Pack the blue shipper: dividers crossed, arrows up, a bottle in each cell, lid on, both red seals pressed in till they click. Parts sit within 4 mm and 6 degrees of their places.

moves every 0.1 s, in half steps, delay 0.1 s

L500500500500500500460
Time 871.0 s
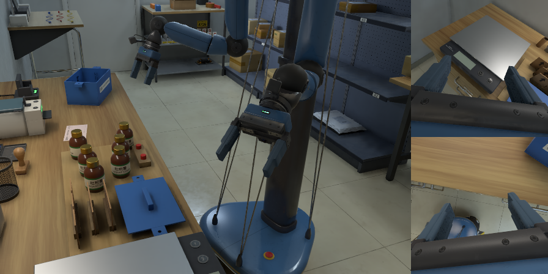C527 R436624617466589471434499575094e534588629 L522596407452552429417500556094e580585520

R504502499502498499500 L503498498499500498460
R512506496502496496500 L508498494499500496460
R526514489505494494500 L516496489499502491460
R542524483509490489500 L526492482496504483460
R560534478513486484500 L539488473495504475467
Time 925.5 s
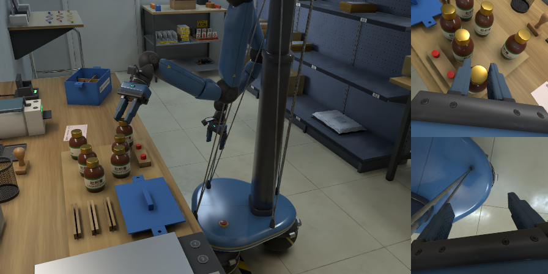C527 R519739696490599497435496575094e569613699 L437626524469564430409500541030e524622588

L495388513500504500500
L488380528500508500500
L475402552500514500500
L463432577498520501500
L452458602498528501500
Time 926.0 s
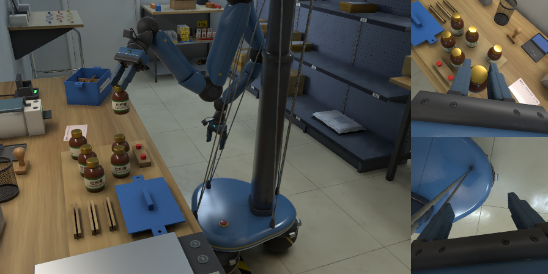C527 R519739696490599497435496575094e569613699 L433599533463565433412500548030e508619585

L444472619500532500500
L443482628500534500500
L441486629501536502500
L442490630501536502500
L442490630500536500500
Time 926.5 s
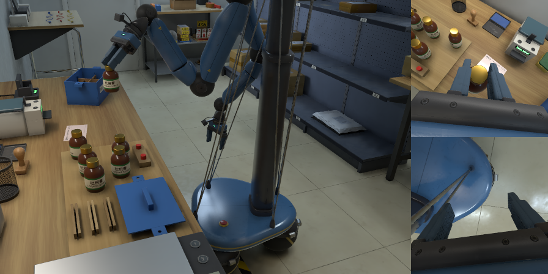C527 R519739696490599497435496575094e569613699 L418592565445564447431500572030e501617592

L442492630500536500500
L440494632500536500500
L442498633500538500500
L443500632501538502500
L445502631501536502500
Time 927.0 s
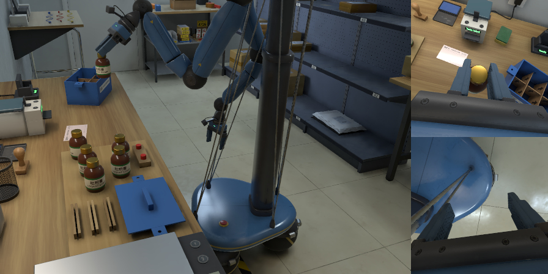C527 R519739696490599497435496575094e569613699 L402591601430564468459501591030e494613602

L444506634500536500500
L444510634500536500500
L446510633501536502500
L446512633501536502500
L448512629500536500500
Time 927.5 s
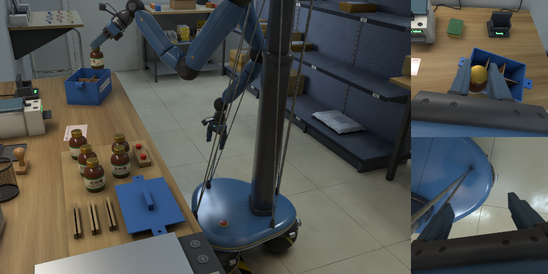C527 R519739696490599497435496575094e569613699 L386594637424564492490501600030e487608612

L455512614500532500500
L464510596501526502500
L473508570503520501500
L483504546503514501500
L491502526500508500500
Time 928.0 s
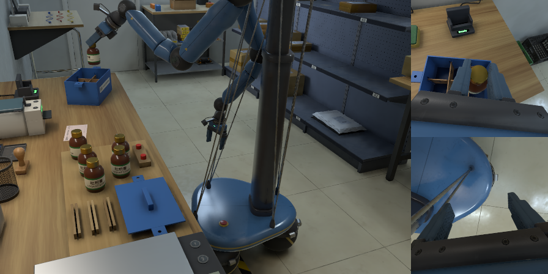C527 R519739696490599496435496575094e569613699 L376597662424564511515500599030e480600621

L495500513500504500500
hold
hold
hold
L488502501
L473508504
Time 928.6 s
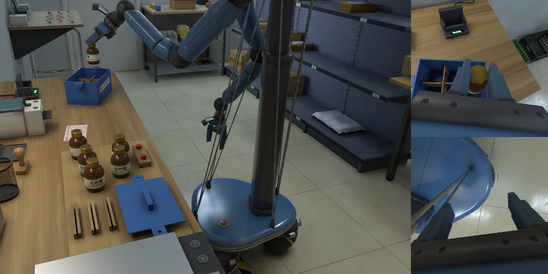C527 R519739696490599496435496575094e569613699 L375597665425564513517500598030e479599622

L457514508
L451520510
L463530506
L482536503
L496540501499500503500
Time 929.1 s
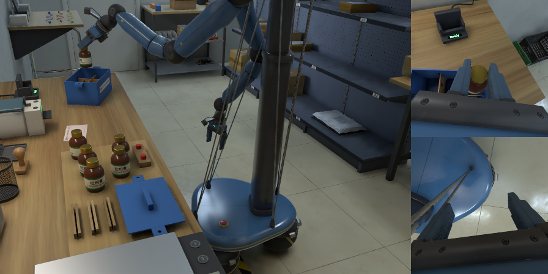C527 R519739696490599496435496575094e569613699 L364603667425564513517500599030e474594623

L502544499
L503558501
L503568501
L503572501
L502568499
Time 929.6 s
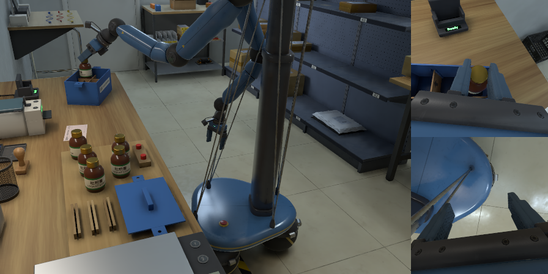C527 R519739696490599496435496575094e569613699 L364618667424564513517500599030e477597621

L502550499
L502532499
L503520501
L500512500500500500510
L500506500500500500505
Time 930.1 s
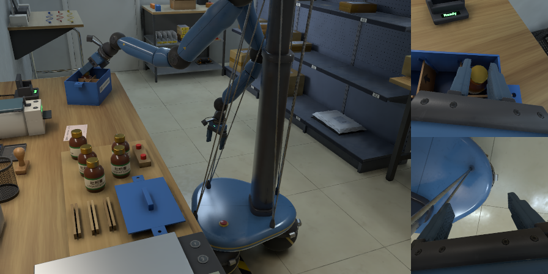C527 R519739696490599496435496575094e569613699 L364631667424564513517500599030e478599620

hold
hold
hold
hold
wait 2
L500486500
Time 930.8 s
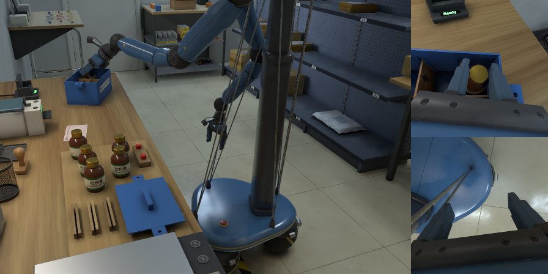C527 R519739696490599496435496575094e569613699 L364632667424564513517500599035e478599620

L502468499
L502444496
L504428488500498500513
L509440464500492500500
L517462437501486497500
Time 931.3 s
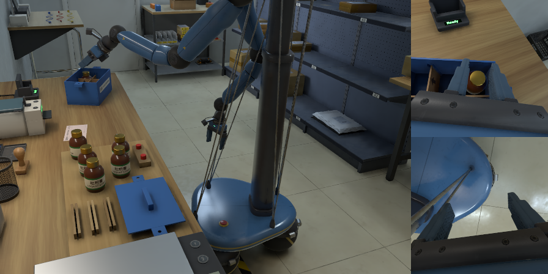C527 R519739696490599496435496575094e569613699 L364621666424563513517500599035e478599620

L524478405501482497500
L530484382500476500500
L533490370500474500500
L536490366500474500500
L536492366500472500500
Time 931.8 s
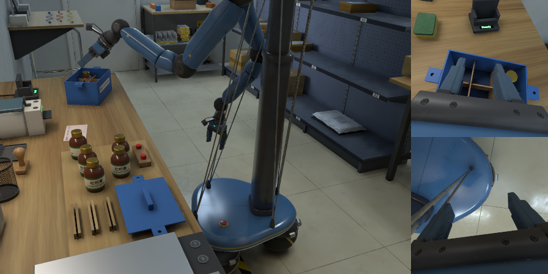C527 R519739696490599496435496575094e569613699 L371614640423564499499500600048e484607611

L536494366498472501500
L536496366497472499500
L537498367499472498500
L538500366500472500500
L537504364500472500500
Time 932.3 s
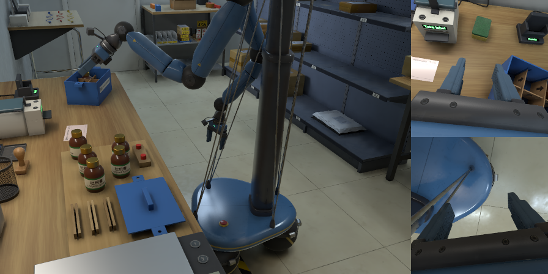C527 R519739696490599496435496575094e569613699 L382612603426564480474500596048e493613599

L537506367499472498500
L537508367499474498500
L540510368500474500500
L540512368500472500500
L539516371501472497500
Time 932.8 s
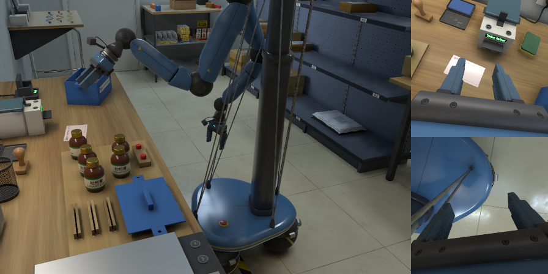C527 R519739696490599496435496575094e569613699 L392614567433565463451500587048e500617590

L537516372501474497500
L539518371501474497500
L539518373501474497500
L534516388501476497500
L528514407502480499500
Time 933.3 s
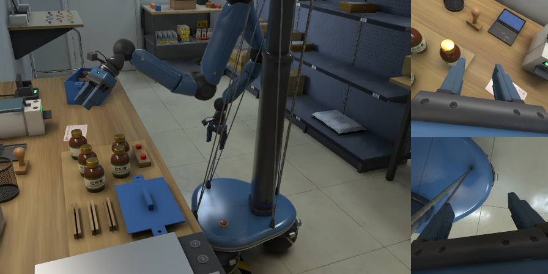C527 R519739696490599496435496575094e569613699 L403619531446567448431500572048e502617582

L520510435502486499500
L513506462501492497500
L505502482
L502500496500498500500
hold
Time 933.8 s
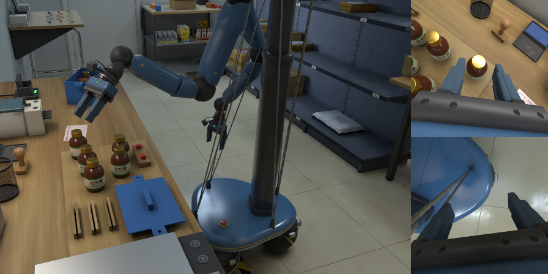C527 R519739696490599496435496575094e569613699 L408621515454568443423500564048e501616577

hold
L492512491
L483524483
L477532474
L476534473
